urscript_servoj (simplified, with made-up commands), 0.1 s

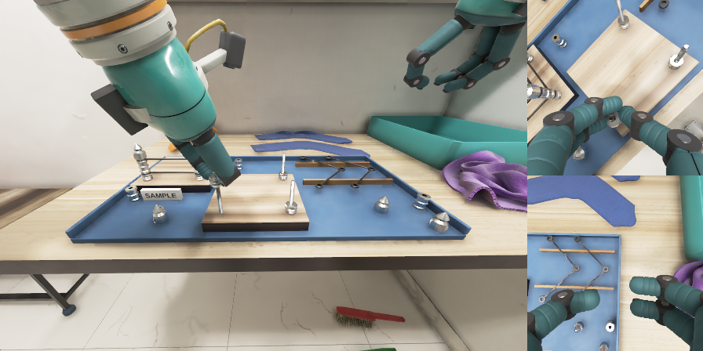R joints 68 80 -28 121 -107 88 -40, 521 -285 194, 45 3 -89, 8 -100 1, 26, tips 0 -22 129, 12 21 130, -12 21 130. L joints 81 48 -60 140 -133 99 -40, 404 56 97, 48 -16 -87, -70 -67 -26, 3, tips 0 12 145, 12 -1 144, -12 -15 147. Torso joints 421. Base. Head -1 28. Camera 193 -1 202, 89 -1 -46, -1 -100 0
right: servoj([1.1930, 1.3901, -0.4942, 2.1133, -1.8588, 1.5440, -0.6973])
right: rq_move(202)
right: set_thumb([0.000, -0.022, 0.129])
right: set_index([0.012, 0.021, 0.130])
right: set_middle([-0.012, 0.021, 0.130])
left: servoj([1.4088, 0.8298, -1.0552, 2.4470, -2.3187, 1.7350, -0.6976])
left: rq_move(250)
left: set_thumb([0.000, 0.012, 0.145])
left: set_index([0.012, -0.001, 0.144])
left: set_middle([-0.012, -0.015, 0.147])
set_torso([0.421])
set_base([0.000, 0.000, 0.0000])
set_head([-0.0126, 0.4809])

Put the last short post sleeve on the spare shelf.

left: servoj([1.3954, 0.8290, -1.0699, 2.4425, -2.3424, 1.7243, -0.7003])
left: rq_move(255)
left: set_thumb([0.000, 0.006, 0.142])
left: set_middle([-0.012, -0.005, 0.143])
set_head([-0.0124, 0.4788])
